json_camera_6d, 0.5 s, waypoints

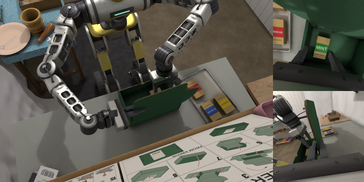R 16 67 884, 90 -25 36, 39 83 -39, 8. L 121 -8 1027, 8 60 79, -93 34 -17, 65. Base. Camera 1821, 1 -43 -90
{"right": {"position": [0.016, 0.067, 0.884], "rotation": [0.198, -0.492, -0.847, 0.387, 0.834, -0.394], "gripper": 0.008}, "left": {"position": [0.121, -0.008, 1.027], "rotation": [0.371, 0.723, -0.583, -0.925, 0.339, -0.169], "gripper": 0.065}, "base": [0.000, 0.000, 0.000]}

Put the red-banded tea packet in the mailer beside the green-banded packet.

{"right": {"position": [0.017, 0.068, 0.885], "rotation": [0.201, -0.491, -0.847, 0.385, 0.835, -0.393], "gripper": 0.004}, "left": {"position": [0.217, -0.047, 1.035], "rotation": [0.431, 0.697, -0.574, -0.898, 0.395, -0.195], "gripper": 0.068}, "base": [0.000, 0.000, 0.000]}
